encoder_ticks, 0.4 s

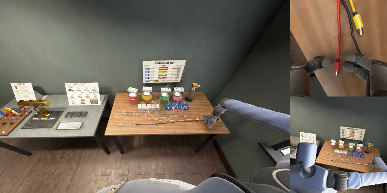R joints 43 67 -72 73 -60 -10 118, 627 -725 2, 0 -1 -100, 89 -45 0, 26, tips 0 -25 158, 15 23 160, -15 24 160. Torso joints 931. Base. Camera 137 -17 971, 72 -5 -70, -8 -100 -1
2542,2806,1227,2881,1364,1938,3390,26,0,-25,158,15,23,160,-15,24,160,931,0,0,2048

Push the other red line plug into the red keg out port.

2542,2805,1227,2880,1364,1938,3390,13,0,-19,158,15,17,160,-15,15,160,931,0,0,2048
